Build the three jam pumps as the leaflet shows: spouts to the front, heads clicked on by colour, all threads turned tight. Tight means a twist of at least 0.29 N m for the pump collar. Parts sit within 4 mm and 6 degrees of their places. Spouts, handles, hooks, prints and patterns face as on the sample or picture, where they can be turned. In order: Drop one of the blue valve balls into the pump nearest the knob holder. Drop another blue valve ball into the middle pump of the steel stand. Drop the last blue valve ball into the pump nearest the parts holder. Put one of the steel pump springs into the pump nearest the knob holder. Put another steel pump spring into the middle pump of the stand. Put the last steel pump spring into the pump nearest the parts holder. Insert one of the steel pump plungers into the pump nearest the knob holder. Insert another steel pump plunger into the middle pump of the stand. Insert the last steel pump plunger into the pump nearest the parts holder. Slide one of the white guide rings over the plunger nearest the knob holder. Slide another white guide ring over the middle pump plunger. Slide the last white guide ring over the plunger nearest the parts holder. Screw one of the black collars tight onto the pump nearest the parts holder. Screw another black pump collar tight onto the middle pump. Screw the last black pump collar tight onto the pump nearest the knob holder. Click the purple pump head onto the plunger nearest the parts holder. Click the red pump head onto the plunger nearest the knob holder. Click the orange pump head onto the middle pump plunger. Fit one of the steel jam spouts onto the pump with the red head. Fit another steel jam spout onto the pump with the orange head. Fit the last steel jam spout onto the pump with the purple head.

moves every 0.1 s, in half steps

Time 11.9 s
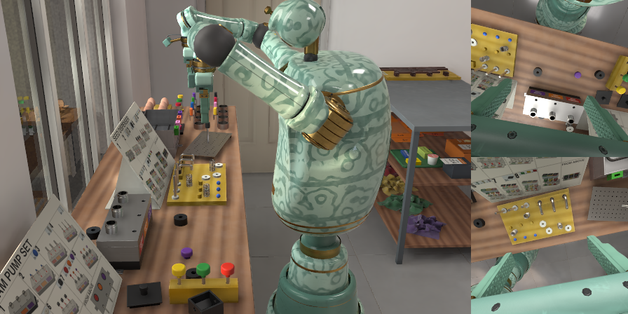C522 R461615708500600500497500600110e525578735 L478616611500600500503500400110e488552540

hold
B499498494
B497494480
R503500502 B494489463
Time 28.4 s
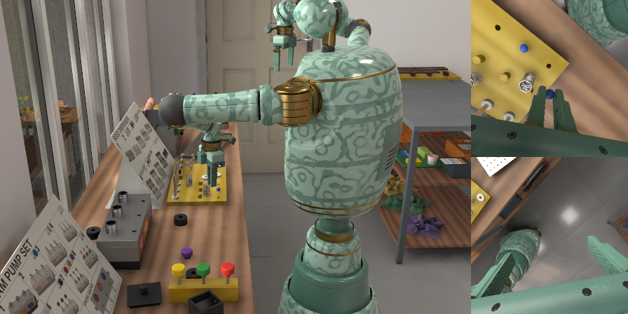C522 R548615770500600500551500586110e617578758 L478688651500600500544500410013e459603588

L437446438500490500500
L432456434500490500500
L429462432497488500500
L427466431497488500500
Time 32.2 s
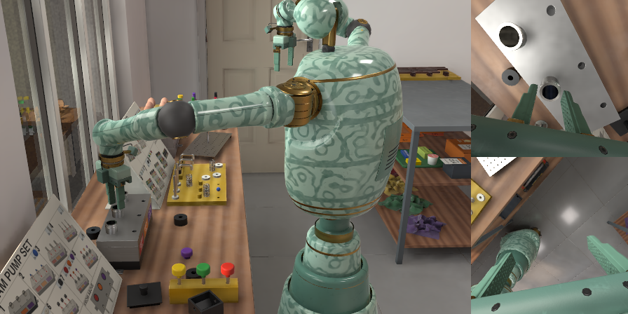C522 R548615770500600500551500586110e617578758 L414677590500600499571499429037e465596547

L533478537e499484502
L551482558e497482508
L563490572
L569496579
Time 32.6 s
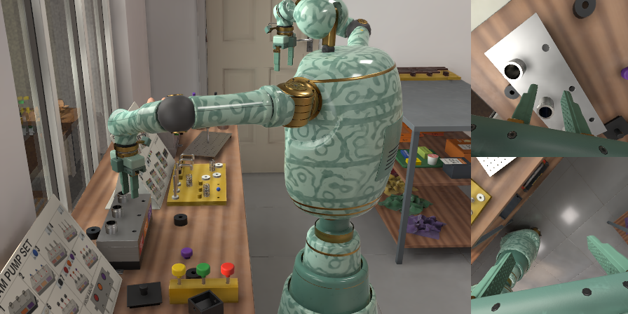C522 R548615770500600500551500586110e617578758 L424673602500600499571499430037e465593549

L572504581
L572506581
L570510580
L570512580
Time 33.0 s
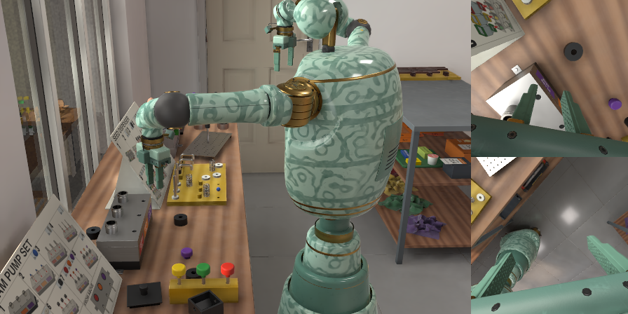C522 R548615770500600500551500586110e617578758 L440675620500600499571499430037e462594557

L570512580
L572516578
L570518577
L569522579
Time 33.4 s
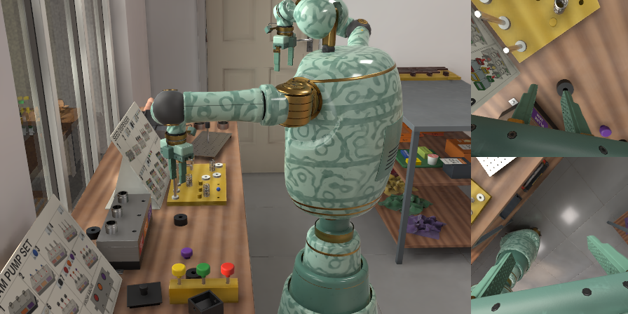C522 R548615770500600500551500586110e617578758 L453678635500600499571499430037e458596571

L569524579
L569526579
L568530576
L567534575
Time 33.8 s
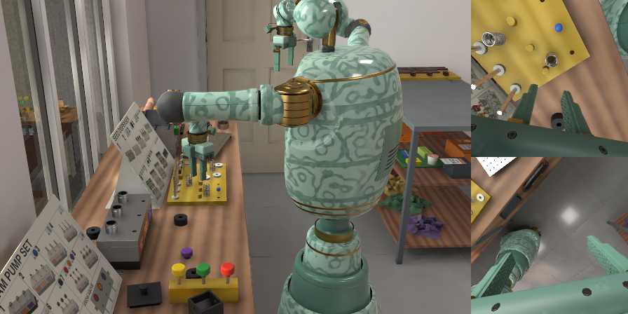C522 R548615770500600500551500586110e617578758 L470685655500600498571499430037e459602590

L563538572
L557540565
L543534547
L529524529
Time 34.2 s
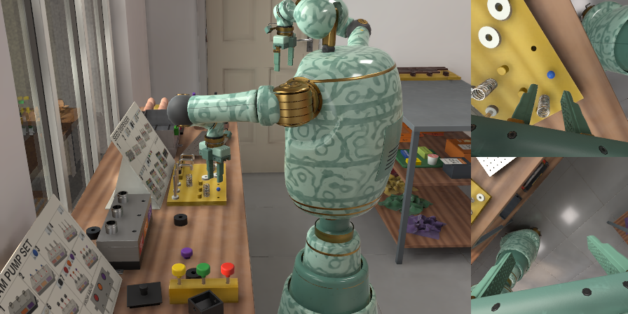C522 R548615770500600500551500586110e617578758 L483693669500600498571499429037e463609606

L512510514
L502502504
hold
hold
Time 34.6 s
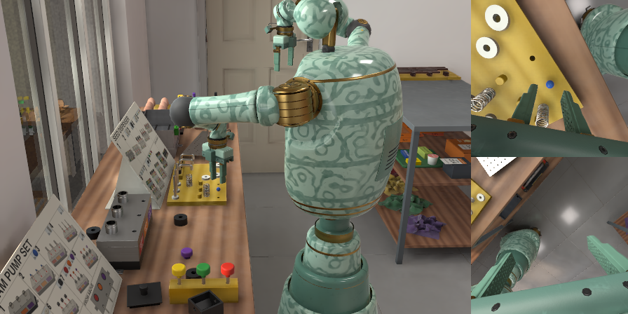C522 R548615770500600500551500586110e617578758 L484695671500600499571499429037e464611608

L501508498
L501518498
L501528498
L501534498
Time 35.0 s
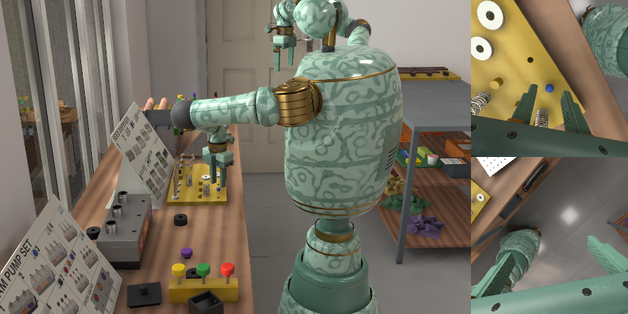C522 R548615770500600500551500586110e617578758 L484699671500600499571499429037e465613608

L501530498
L500522500
L500512500
hold
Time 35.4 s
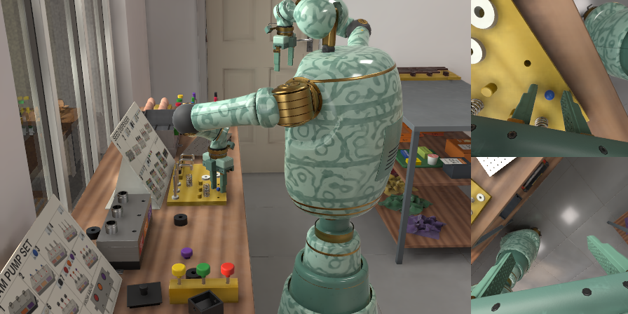C522 R548615770500600500551500586110e617578758 L484704671500600499571499429037e466616609

hold
L500498497502500501463
hold
hold
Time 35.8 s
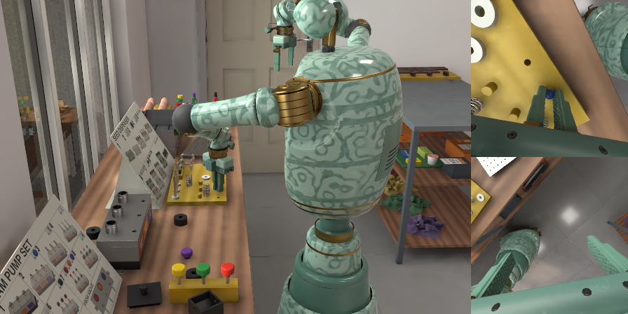C522 R548615770500600500551500586110e617578758 L484703670500600500571500429013e466616608

hold
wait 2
L498482499
L495462496
L480442483
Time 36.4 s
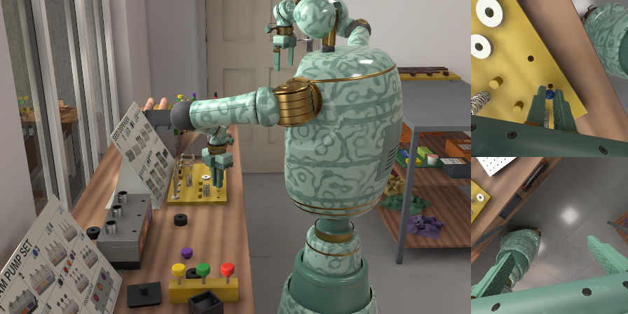C522 R548615770500600500551500586110e617578758 L484699670500600500571500429013e465614608

L462430467
L446430452
L435438444
L425446440
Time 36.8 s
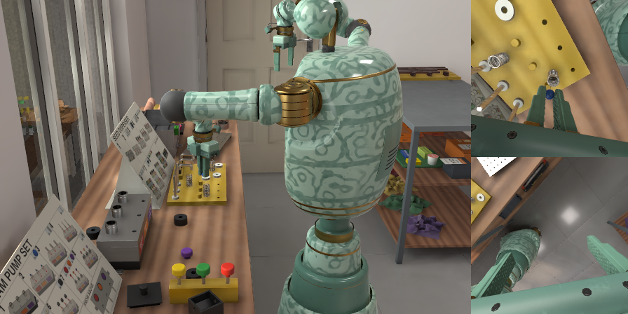C522 R548615770500600500551500586110e617578758 L470683659500600500571500429013e459603595

L422454437
L421460436
L419464435
L419468432
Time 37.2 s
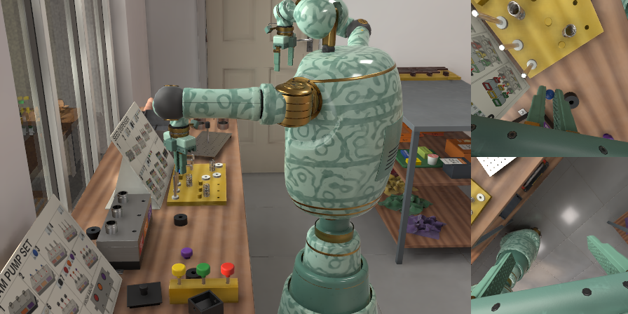C522 R548615770500600500551500586110e617578758 L452675645500600500571500429013e458596579

L419470432
L417474434
L417478434
L417480431
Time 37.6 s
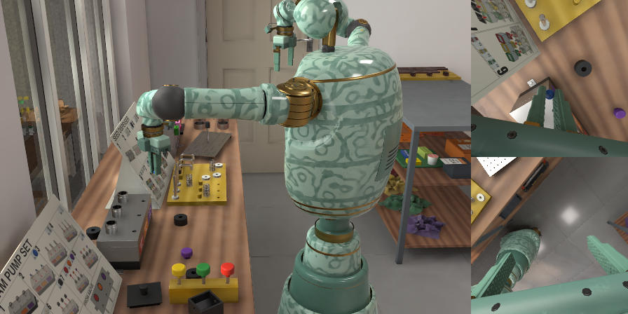C522 R548615770500600500551500586110e617578758 L436670632500600500571500429013e459592567

L417480431
L417484434
L424490438
L441494451
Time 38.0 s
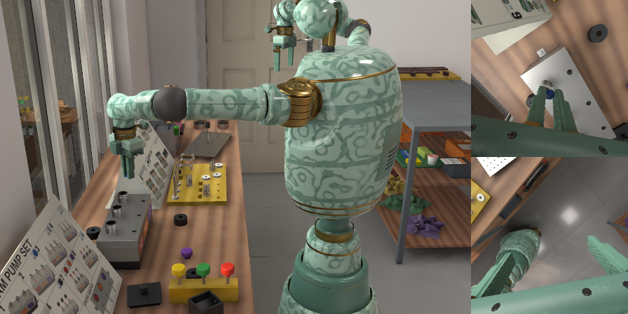C522 R548615770500600500551500586110e617578758 L416667616501600500571500430013e460592562

L463496470
L484498485
hold
L500500500
hold
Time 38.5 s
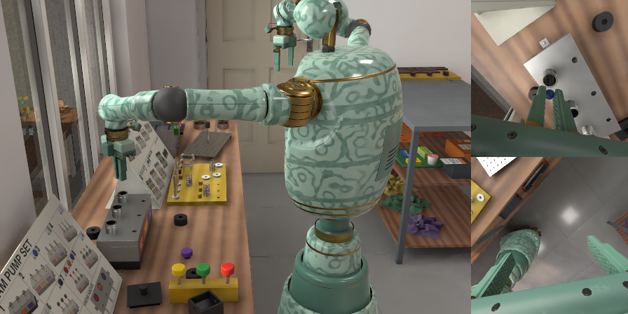C522 R548615770500600500551500586110e617578758 L413666613500600500571500429013e460592562

hold
L500510500
L501524498498500499500
L500536500
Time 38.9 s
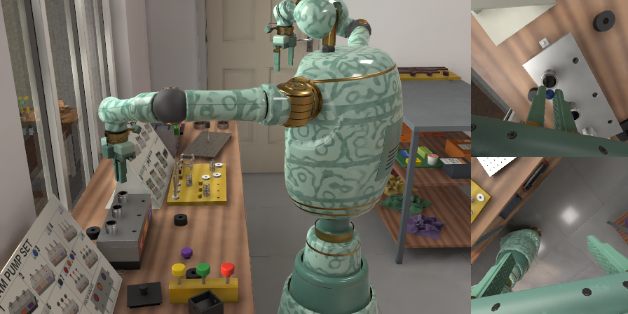C522 R548615770500600500551500586110e617578758 L413669613501600499571499429013e460593563

L500542500
L501538498
L501528498
L500514500
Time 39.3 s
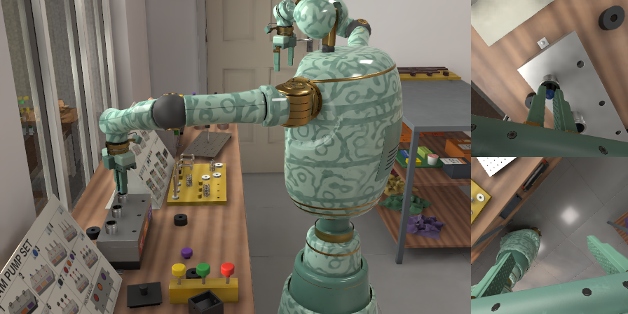C522 R548615770500600500551500586110e617578758 L413677613501600499571499429013e460598564

L500504500
hold
hold
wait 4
L503498500500500500526
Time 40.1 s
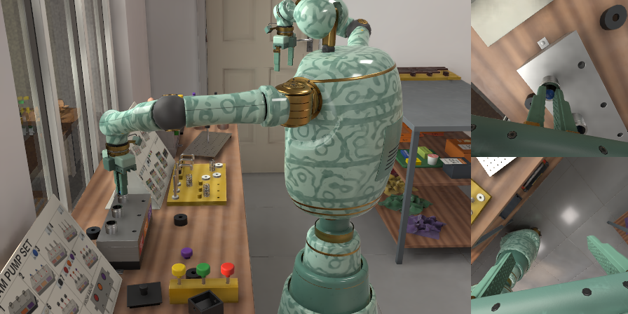C522 R548615770500600500551500586110e617578758 L413678613501600499571499429013e460598565

hold
L500498500
hold
L503494502
